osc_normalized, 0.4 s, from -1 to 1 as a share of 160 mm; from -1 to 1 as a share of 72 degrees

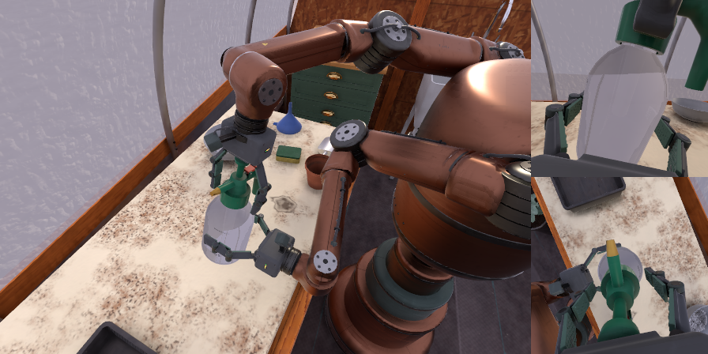R 566 322 261, 17 19 -97, 97 -20 13, 105. L 602 341 150, 99 -13 6, -11 -97 -21, 117. Camera 341 664 737, 28 -64 -72, -92 -39 -1

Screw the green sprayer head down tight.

[-0.056, -0.057, 0.284, 0.000, 0.000, 0.000, -0.52, 0.000, 0.000, 0.000, 0.000, 0.000, 0.000, -0.56]
